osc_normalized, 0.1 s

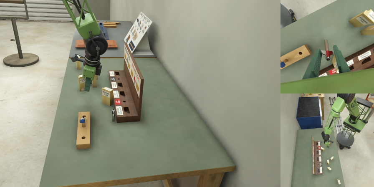R 765 -33 105, 2 25 -97, 82 54 16, 36. Camera 136 -706 601, 74 45 -49, 55 -83 7

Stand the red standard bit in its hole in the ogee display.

[0.036, -0.045, 0.034, -0.067, -0.051, 0.072, 0.49]
